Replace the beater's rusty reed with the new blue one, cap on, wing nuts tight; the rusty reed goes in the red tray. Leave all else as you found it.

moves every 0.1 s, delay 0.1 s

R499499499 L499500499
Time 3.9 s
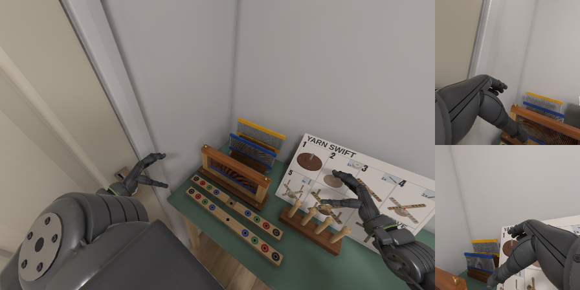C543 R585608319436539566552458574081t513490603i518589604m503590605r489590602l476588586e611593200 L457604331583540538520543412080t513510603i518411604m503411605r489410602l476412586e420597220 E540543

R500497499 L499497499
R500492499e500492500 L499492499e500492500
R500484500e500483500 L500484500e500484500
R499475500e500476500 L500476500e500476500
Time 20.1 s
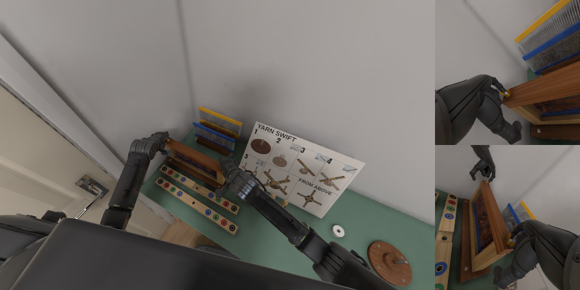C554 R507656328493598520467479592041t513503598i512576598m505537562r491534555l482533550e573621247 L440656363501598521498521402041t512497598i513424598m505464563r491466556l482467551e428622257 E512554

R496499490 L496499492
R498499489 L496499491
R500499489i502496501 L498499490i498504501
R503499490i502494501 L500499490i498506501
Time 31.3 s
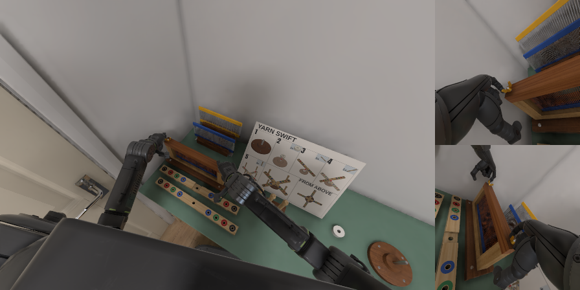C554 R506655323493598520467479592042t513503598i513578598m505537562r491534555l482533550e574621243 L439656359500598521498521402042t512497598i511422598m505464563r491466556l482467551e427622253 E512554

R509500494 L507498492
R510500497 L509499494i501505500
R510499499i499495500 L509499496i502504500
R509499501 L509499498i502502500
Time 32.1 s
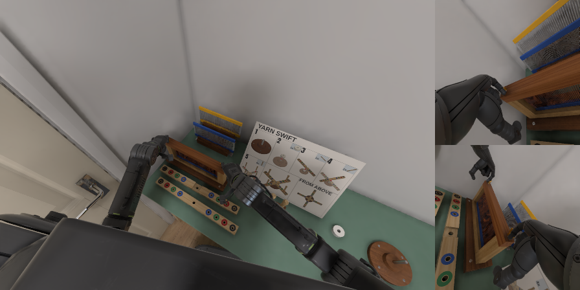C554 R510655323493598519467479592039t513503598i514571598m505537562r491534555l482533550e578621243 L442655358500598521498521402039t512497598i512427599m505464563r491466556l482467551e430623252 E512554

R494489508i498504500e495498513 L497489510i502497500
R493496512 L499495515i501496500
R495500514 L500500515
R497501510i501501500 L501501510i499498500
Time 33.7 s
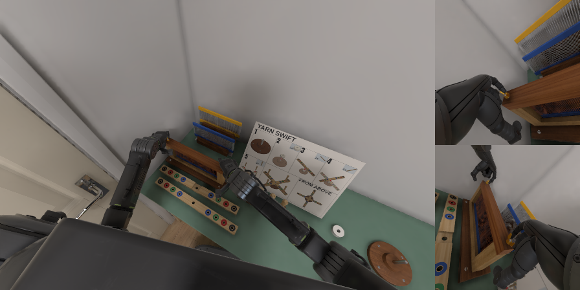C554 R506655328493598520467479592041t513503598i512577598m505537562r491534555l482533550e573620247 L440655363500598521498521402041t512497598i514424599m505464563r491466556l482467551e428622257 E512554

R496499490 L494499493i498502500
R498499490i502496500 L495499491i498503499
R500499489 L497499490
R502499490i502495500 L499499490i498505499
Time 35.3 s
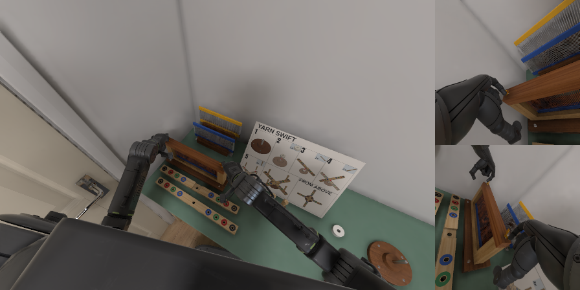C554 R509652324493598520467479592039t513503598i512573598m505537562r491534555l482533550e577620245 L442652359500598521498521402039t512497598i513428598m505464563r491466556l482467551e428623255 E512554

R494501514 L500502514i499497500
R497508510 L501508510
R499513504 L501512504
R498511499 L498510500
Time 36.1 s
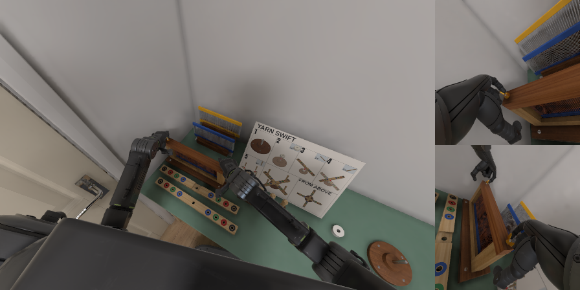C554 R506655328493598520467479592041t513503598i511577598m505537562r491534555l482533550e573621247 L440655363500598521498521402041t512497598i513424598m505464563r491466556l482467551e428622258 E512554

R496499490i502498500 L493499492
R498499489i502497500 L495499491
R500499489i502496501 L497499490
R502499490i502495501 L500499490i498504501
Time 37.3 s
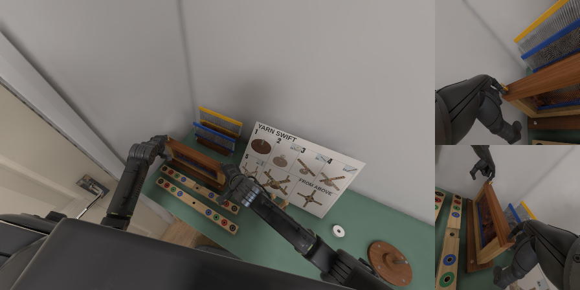C554 R509655322493598520467479592039t513503598i514573599m505537562r491534555l482533550e578621243 L441655358500598521498521402039t512497598i511427598m505464563r491466556l482467551e429623252 E512554

R503487501i497501499 L504486500i502501500
R498486503 L500485504i502499500
R494489508i498504500 L498490510i501497500
R492496512 L498496514i500497500
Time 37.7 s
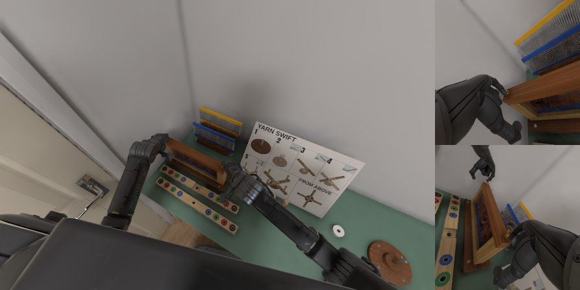C554 R510652324493598520467479592039t513503598i512572598m505537562r491534555l482533550e578620244 L442652359500598521498521402038t512497598i513429598m505464563r491466556l482467551e429623253 E512554

R494500514i501502501 L500500515i499497500
R497501509 L501501510
R499500504 L502500504
hold
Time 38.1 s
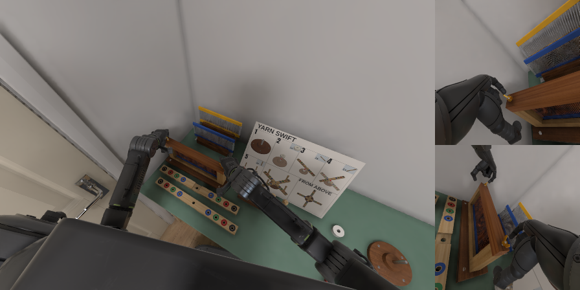C554 R508652328493598519467479592041t513503598i512575599m505537562r491534555l482533550e575620247 L442652363500598521498521402040t512497598i513425598m505464563r491466556l482467551e429622258 E512554

hold
hold
R501506499 L500506499
R500512499 L499512499
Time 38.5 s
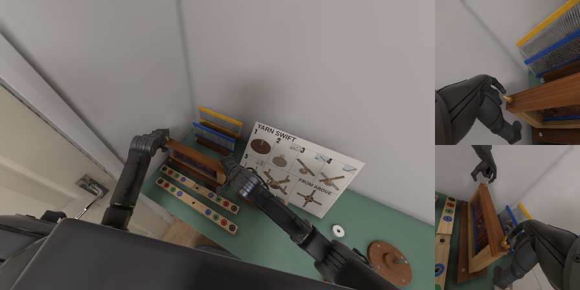C554 R507652328493598520467479592041t513503598i513575599m505537562r491534555l482533550e575620248 L442652364500598521498521402040t512497598i512425598m505464563r491466556l482467551e429622258 E512554

R498511498 L497512499
R495505497 L495506499
R494501495 L494501497
R494500493i501499500 L493499496
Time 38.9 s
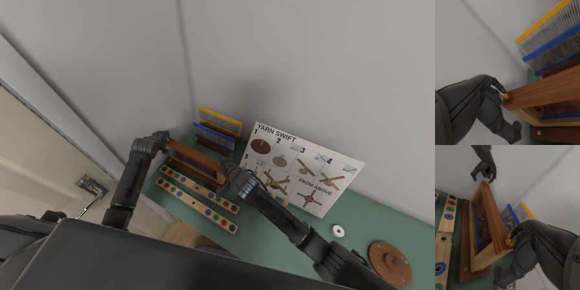C554 R507655328493598520467479592041t513503598i512576599m505537562r491534555l482533550e574620247 L441655364500598521498521402040t512497598i513424598m505464563r491466556l482467551e429622258 E512554

R495500491 L493499494
R496499490 L493499493500500499500
R498499490i502497500 L494499491
R500499490i502496500 L496499491i499503500
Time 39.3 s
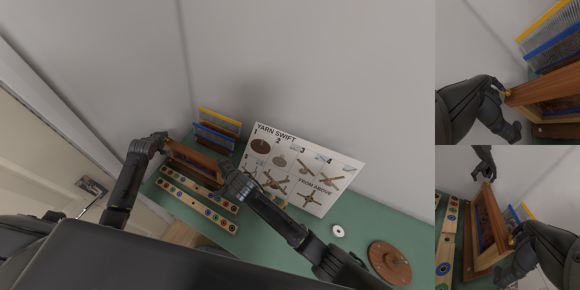C554 R505655326493598520467479592042t513503598i512578598m505537562r491534555l482533550e572621245 L439655362500598521497521402041t512497598i513422598m505464563r491466556l482467551e427622256 E512554

R503499490i502495500 L499499490i499504500
R505499491 L502498490i499505500
R507499493i501494500 L505499491i499506500
R508499494i500494500 L506499492i500506500
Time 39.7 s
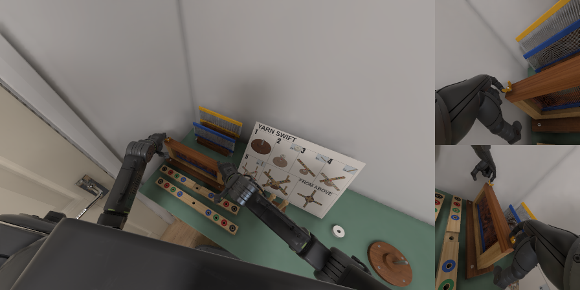C554 R506655323493598520467479592042t513503598i514578598m505537562r491534555l482533550e574621243 L438655360501598521498521402042t512497598i512421598m505464563r491466556l482467551e427622254 E512554

R509500496 L508499493
R510500498i499495500 L509499494i501506501
R509499501i498497500 L510499496i502505501
R509499503 L510499499i502504500
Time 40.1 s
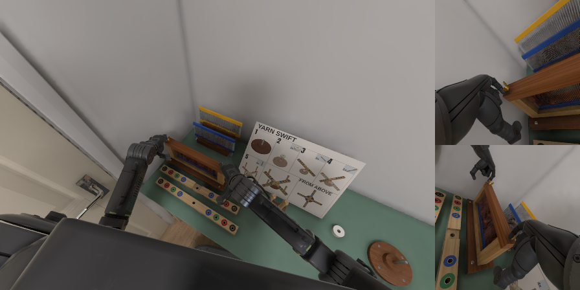C554 R509655322493598520467479592040t513503598i514573598m505537562r491534555l482533550e577621242 L440655358501598521498521402040t512497598i511425598m505464563r491466556l482467551e428623252 E512554

R507499504i498500499 L510499501
R506500504 L510499502i502502500
R505500503i498502500e504498505 L509499503i502500501
R504500503i497503500 L507499503i503500501
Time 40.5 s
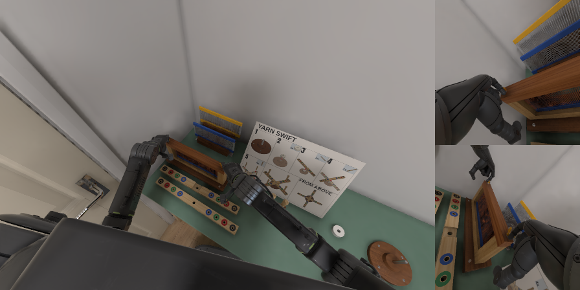C554 R511655324493598520466479592039t513503598i514571598m505537562r491534555l482533550e578620243 L443655359501598521498521402039t512497598i511427598m505464563r491466556l482467551e430623253 E512554

Ri500503500 L505499503i503499500
R501499499 L502499502i500498500
R500498495 Li499497500
R501498492 L500499499
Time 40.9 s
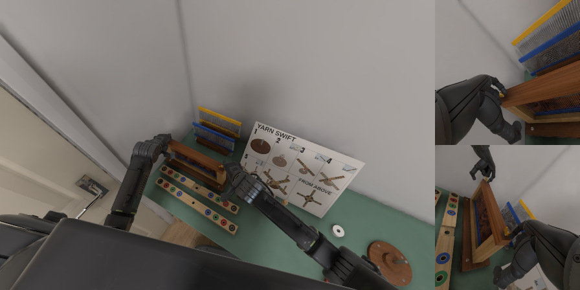C554 R511655324493598520467479592041t513503598i512575598m505537562r491534555l482533550e578620244 L444655360501598521498521402040t512497598i514426599m505464563r491466556l482467551e430623254 E512554

R502496493 L502499496
R502493496 L503498493
R500489499 L503496493
R498487501 L501492496
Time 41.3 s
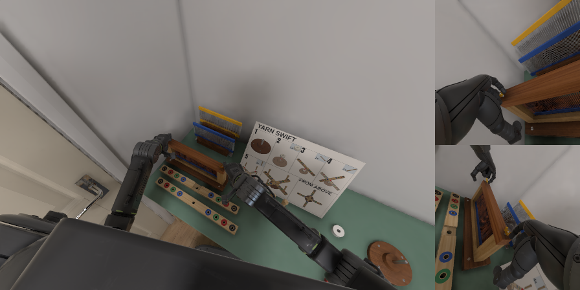C554 R511653323493598520467479592041t513503598i512576598m505537562r491534555l482533550e579620243 L445655359501598521498521402040t512497598i513424599m505464563r491466556l482467551e431623253 E512554

R493489506 L499489498
R488493512 L497487501
R489497516 L493489506
R492498515 L490492513
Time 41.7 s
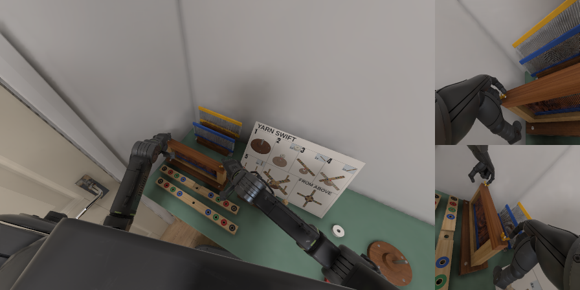C554 R509650325493598520467479592041t513503598i512576598m505537562r491534555l482533550e577620246 L444652358501598521498521402040t512497598i513424599m505464563r491466556l482467551e430623253 E512554

R497498510 L493496516
L498498515
L501499509
hold
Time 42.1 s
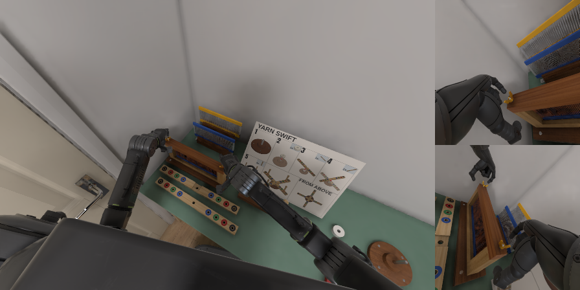C554 R507650329493598519467479592041t513503598i512576598m505537562r491534555l482533550e575619249 L442650364501598520498520402040t512497598i513424599m505464563r491466556l482467551e429622259 E512554

L501498500
hold
hold
R500500501499498500500t500503497i500497497 L501500500499497500500t500497497i499503497
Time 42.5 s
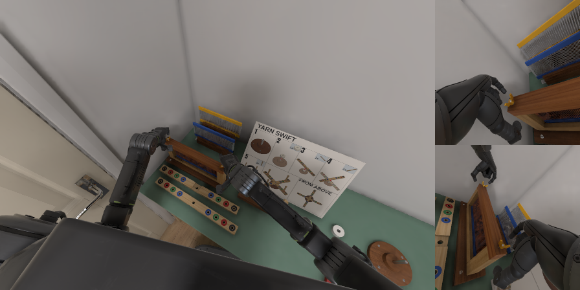C554 R507650329493598520467479592041t513503598i512576598m505537562r491534555l482533550e575619249 L442650365501598521498521402040t512497598i513424599m505464563r491466556l482467551e429622260 E512554

R500500502498496499500t500509493i501491494 L500500502497495500500t501492493i500508493
R499500503496493498500t500512493i501488494 L500499503496492500500t501488493i500511493
R499500503496492498500t501510496i501490497 L500499504496491499500t501490496i501510496
R499500504496492498500t501510498i501491499 L500499503496490499500t501490499i501509499
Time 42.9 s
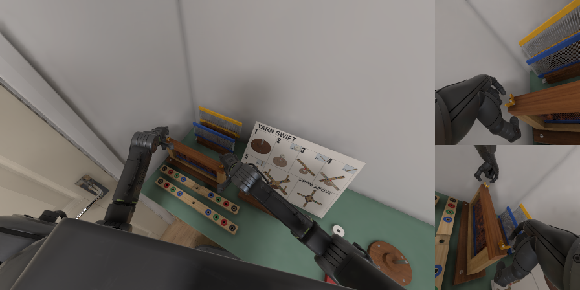C554 R507650330494598517463482591028t513511592i513567592m505537562r491534555l482533550e575618252 L442650365500598518503518402028t513489592i513433593m505464563r491466556l482467551e431622261 E512554

R499500504496492498500t501510500i500495500 L499499503495490499500i501503500
R498499504495492498500i501495500 L499499503495490500500t500493498i501508497m500500498r500500499l500500499
R498499504495491498500t500501500i500497499 L500499504495490500500t499505500i500502500m500500499e508498515
R498499504495491498500t501507496i503486494m500500498r500500499l500500499 L500500504495490500500t500501500i500504501m500500501e505497515
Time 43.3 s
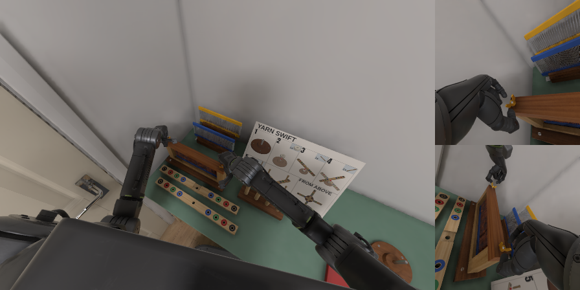C554 R506650332495599510452489587011t514523591i514557591m505537562r491534555l482533550e577615258 L441650367500599511516511402012t514478590i514443590m505463562r491466555l482467550e436622266 E512554

R498499504496492498500t500498499i500498500m499500500r500500501l500500501 L499499504495490499500t501499501m500500501e503496515
R499499504496492497500t500503499i500497500m500500501r501500500l501500500 L498499504495490499500r500500501e505496515
R498500503496492497500t500498502i499505503r500500501l500500501 L499499504495490499500t500496500e507496515
R499500503496492498500 L500499504495490500500t501488495i502512494m500500499r500500499e506496515
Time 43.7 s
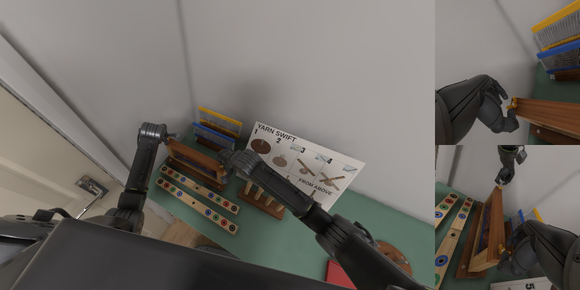C554 R506650333497600505444494583007t514525589i515551590m505537562r492534555l482533550e577613262 L441650368500600506527506404012t514479591i514445592m505464562r491466555l482467550e437621269 E512554

R499501503496492498500i499503501 L500501503496491500500t500499500i500500499m499500500r500501500e504495513
R500505502 L500505502497494500500t500501501i499497501m500500501r500500501
R500509501 L500509500t500504502i499494503m500500501r500500501
R500512499499499500500 L500511499
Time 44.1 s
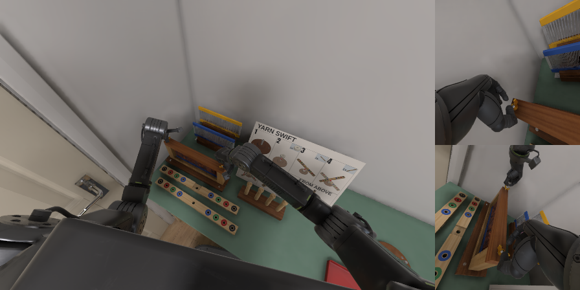C554 R505651334500600501437499578009t514524591i515554591m505537563r491534556l482533550e576610266 L441651369500600500537501407006t514474590i515447590m505464562r492467555l482467550e439620273 E512554

R500511498 L500510498500499500500
R500508498 L501508499
R500504499
L501501499
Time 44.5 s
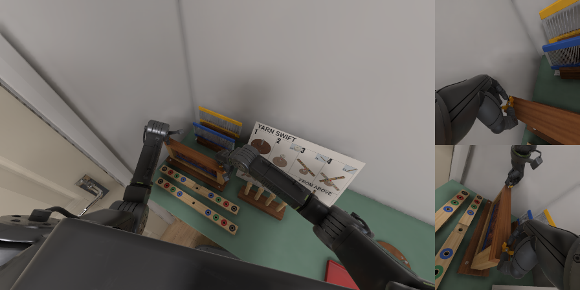C554 R505655334500600499436500577009t514524591i515555591m505537563r491534556l482533550e576611266 L441655370500600500538500408009t515476591i515445592m505464563r492466556l482467550e439620273 E512554

hold
hold
L500499499
hold
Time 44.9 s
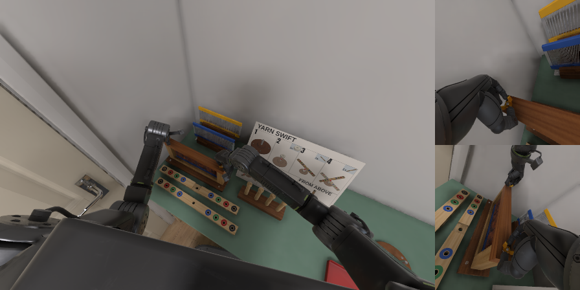C554 R505656334500600500436500577009t514524591i515555591m505537563r491534556l482533550e575611266 L441656370500600500539500408009t515476591i515445592m505464563r492466556l482467550e440620273 E512554

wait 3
R501499498t500503500i500497500 Lt500497500i500503500
Rt500505500i500495500 Lt500495500i501505500
Ri501495500 Li501505500
R501499499i501495500 Lt500502500i501505500
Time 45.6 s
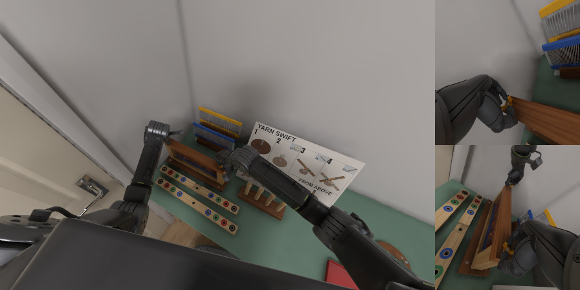C554 R505656334500600500436500577005t514527591i515552592m505537563r491534556l482533550e576611266 L441656370500600500539500408005t515474591i515448592m505464563r492466556l482467550e439620273 E512554

Rt500497500i501495500 Li500505500
Rt500498499i500499499 Lt500502499i500501499
Rt500502498i500498498m500500499r500500499l501500499 Lt500497498i500502498m500500499r500500499
Rt501505497i501496497m500500497r500500497l501500498 L501499499t501494498i501504497m500500497r500500497l501499498
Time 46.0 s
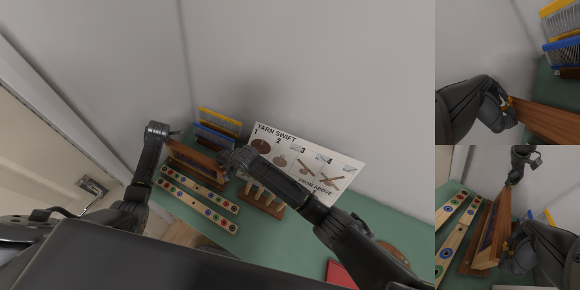C554 R505656334500600500436500577004t514526591i516548592m505537563r491534556l482533550e576611266 L441656370500600500539500408004t515475591i516452592m505464563r492466556l482467550e440620273 E512554

Rt501506497i501495497 Lt501493497i501505497
Rt501506498i501493497m500500497r500500498l501500498 Lm500500497r500500497l501500498
Rm500500497r500500498l501500498 Lt500494498i501506497m500500497l500500498
Rr500500498 Lr500500498
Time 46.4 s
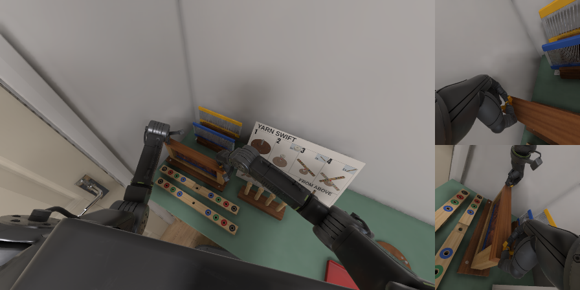C554 R505656334500600500436500577003t515527590i516548591m506537559r491534553l482533548e576611266 L441656370500600500539500408001t515472589i516453591m505464560r492466553l482467548e440620273 E512554

Rm500500497r500500498l500500498 Lm500500497r500500498l500500498
Rr500500498l500500498 Lr500500498
hold
Rt500505498i501494497m500500498r500500498l500501498 Lt501495498i501505498m500500498r500500498l500499498
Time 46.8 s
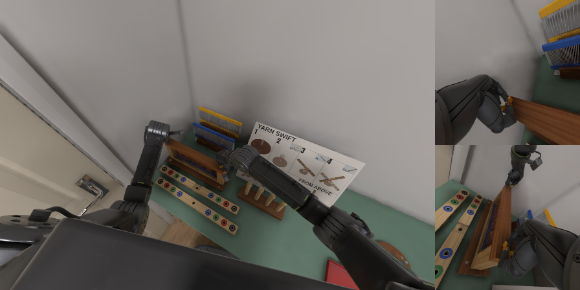C554 R505656334500600500436500577003t515527590i515548592m506537556r492534551l482533546e576611266 L441656370500600500539500408001t514472590i516453591m505463556r492467550l482467545e440620273 E512554

Ri501495497m500500498r500501498 Lt501496498m500500498r500499498
R501496499 L500496499i500504498
R501493499t500504498m500501499r500501499l500501499 L500492499t501496499m500499499l500499499
R501490499r500501499 L501489499r500499499
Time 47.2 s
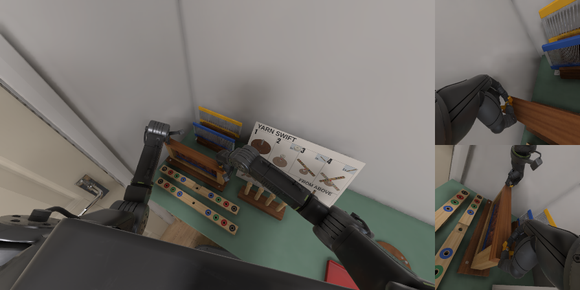C554 R505655334500600500436500577003t515527590i515548592m506537554r492535548l482534544e576611266 L441656370500600500539500408002t514473590i516453591m505463554r492466548l482466543e440620273 E512554

R500490499i501495498 L501489498
R500493498 Lr500499500
R500496498
hold
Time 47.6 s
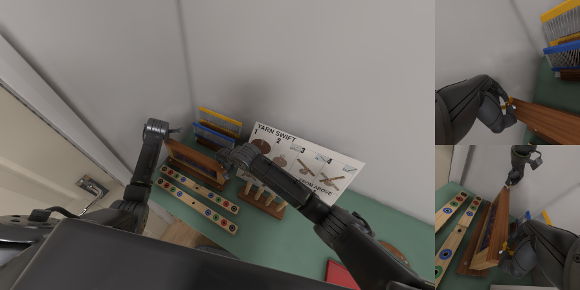C554 R505652334500600500436500577003t515527590i516548592m506538553r492535548l482534543e576610266 L441653370500600500538500408002t515473590i516453591m505463553r492465548l482465543e439620274 E512554

R501499499m500500501 Ll500500501
hold
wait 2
R503496495501500501500t500503499i501496498r500500501l500500501 L499495494501500500500t500497499i500503499m500500501l501501500
R507493488502501502500i501497498m500500501 L498491488503500501500i500502499m500500502r500500501l501501501
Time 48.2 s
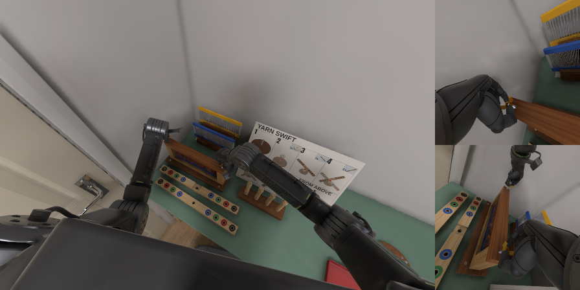C554 R505652334500600500436500577003t515527590i516548592m506538554r492535548l482534543e576610266 L441653370500600500539500408002t515473590i516453591m505463553r492465548l481465544e439620274 E512554

R515489475504502503500t500502499i500497498m500499502r500500502l500500502 L495491475506499502500t500498499
R524488463507503505500i500498498 L493496463508498503500m500500502r500500502l500500502
R531491452508503506500m500500502r500500502 L491510453510498504500i500502499m500500502e489511445
R535496446508503506500t500502500m500500502l501499501 L490525449510497505500r500501502l500501501e480506440
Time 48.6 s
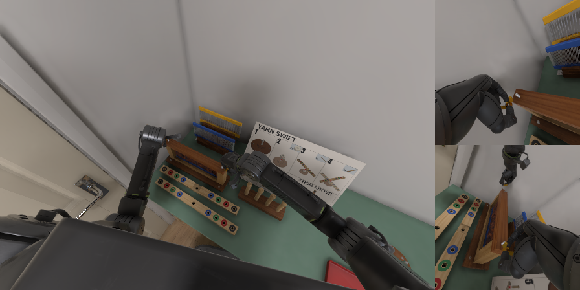C554 R511649325495600506438493578003t514526590i515548591m506537556r492535550l482534545e583612259 L439651361497600507540507409003t514473590i515453592m505463556r492465550l482466545e438623265 E512554

R534506447505503504500i500498499r500499501 L490537448507497504500m500500502l500501501e481502440
R532517451503503502500r500499501l500499501 L489543450505497502500t500499499
R528531457499503500500m500500501l500500501 L489545451502498500500
R525541461496503498500e515494464 L489545451500497500500e489493457
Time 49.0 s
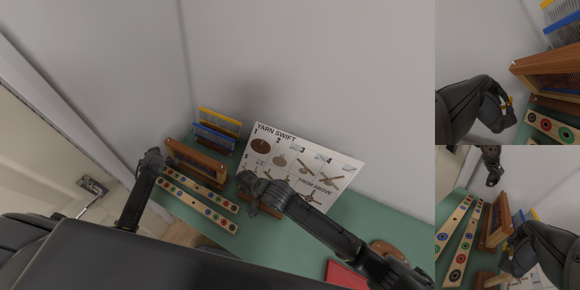C554 R523651309491599513442485580003t514527591i515548591m506537557r492534551l482533546e597611240 L435663344493598516542517411003t514473590i515453592m505463558r492466551l482467546e432624245 E512554

R522549464494504496500e508497471 L489545451496497498500e485491464
R521551466494504495500 L488544452493497497500r500500501l501500501e487491471
R521552466493504495500r500500501 L488544456490497495500m500500501
R521551466494503496500t500502499 L489541462489498494500
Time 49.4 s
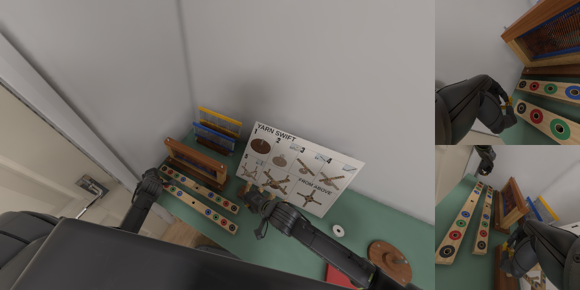C554 R531668296496600506445492583003t514527591i515548591m506537558r492534552l482534547e601610228 L431679327495599511546512412003t514474590i515453592m505463558r492466552l482467547e429622231 E512554

R520550469495503497500 L492537472491499495500t501499500
R517548473496503498500 L495531482494499497500
R512542480 L498523492
R507534488499501499500 L500516497
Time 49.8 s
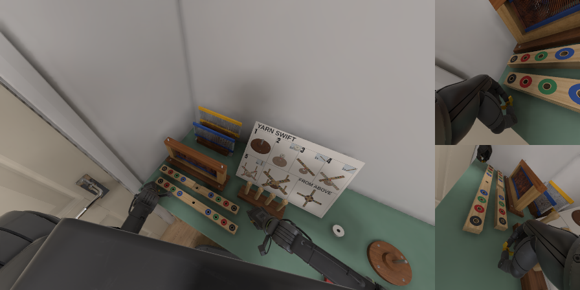C554 R538686286499600500448499586003t514527591i515548591m506537558r492534552l482534547e600611220 L429692318500600501548501412003t515474590i515453592m505463558r492466552l483467547e427620228 E512554

R503524495 L500509499
R501516498
R500508499 L500501500
R500504499
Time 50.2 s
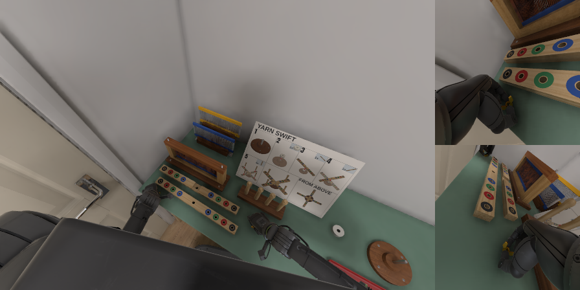C554 R539695284500600500449500586003t514527591i515548591m506537558r492534552l482534547e597613219 L429695318500600500548500412003t515474590i515453592m505463559r492466552l483467547e429621228 E512554

hold
hold
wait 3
R499500500 L499500499
hold
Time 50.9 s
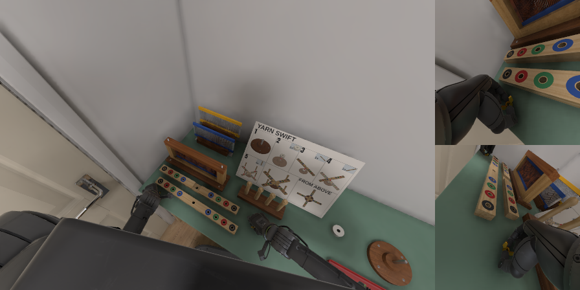C554 R539695284500600500449500586003t514527591i515548591m506537558r492534552l482534547e596613219 L429695318500600500548500412003t515474590i515453592m505463559r492466552l483467547e429621229 E512554

L499500500
hold
hold
hold
Rt500501500i500499500 Lt500499500i500501500
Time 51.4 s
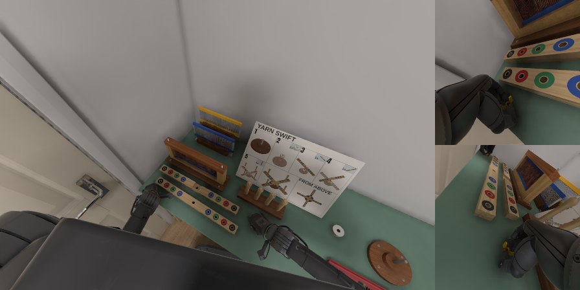C554 R539695284500600500449500586003t514527591i515548591m506537558r492534552l482534547e596613219 L428695318500600500548500412003t515474590i515453592m505463559r492466552l483467547e429621229 E512554

Rt500501500i500499500 Lt500499500i500501500
Rt500499500i500501500 Lt500501500i500499500
Rt500498500i500502500 Lt500502500i500498500
Rt500497500i500503500 L500500499t500503500i500497500
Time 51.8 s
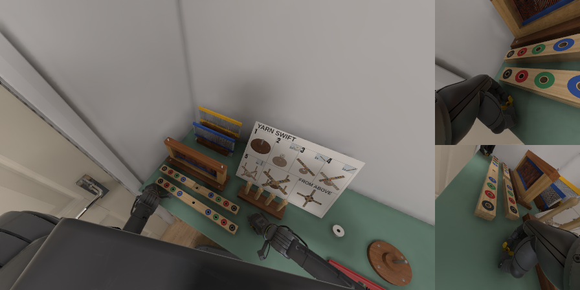C554 R539695284500600500449500586004t514526591i515548592m506537558r492534552l482534547e596613219 L428695318500600500548500412005t515475591i515452592m505463559r492466552l483467547e429621229 E512554

Rt500497500i499504500 Lt500503500i500496500
Rt500499500i499504500m500500502r500500502l500500501 Lt499500500i499495500m500500502r500500502l500500501
Rt500501500m500500503 Lm500500503
R500496500m500500503l500500501 L500496499t500498500l500500501
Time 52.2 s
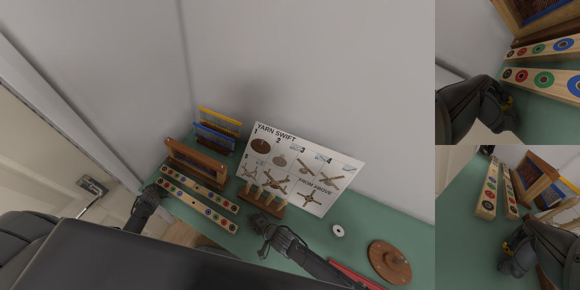C554 R539696284500600500449500586008t514524591i515553592m506537560r492534554l482534548e596613219 L428695318500600500548500412009t514476591i515447592m505463560r492466554l482467548e429621229 E512554

R500489500r500500501l500500501 L500490499r500500501l500500501
R500480500r500500501l500500501 L500480500r500500501l500500501
R500471499m500500501l500500501 L500471500m500500501l500500501
R500469499l501499501 L500468499e487494493
